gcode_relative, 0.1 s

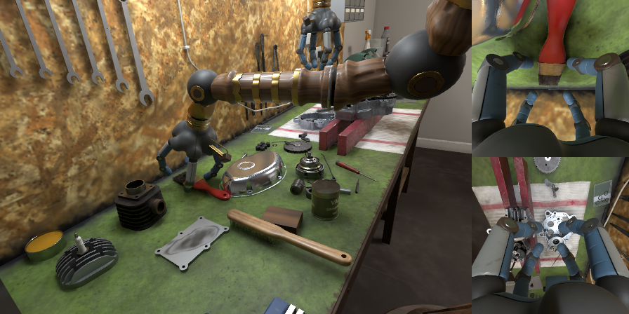R 613 -355 267, 2 2 -100, 68 -73 0, 49, tips 0 -34 179, 35 0 179, 0 35 179, -35 0 179. L 786 194 36, 44 -1 -90, -63 72 -31, 93, tips 0 56 179, 56 0 179, 0 -56 179, -56 0 179. Camera 217 641 387, 59 -70 -41, -79 -61 -10

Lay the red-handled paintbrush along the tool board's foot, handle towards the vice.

T1 G91 G1 X0.0 Y0.0 Z0.0 A0.0 B0.0 C0.0 S49.1
T2 G91 G1 X-0.9 Y0.0 Z0.0 A0.0 B0.0 C0.0 S83.1
T2 M100 (thumb) 0.0 -4.9 -1.0
T2 M100 (index) -7.0 0.0 -2.0
T2 M100 (middle) 0.0 7.0 -2.0
T2 M100 (ring) 7.0 0.0 -2.0
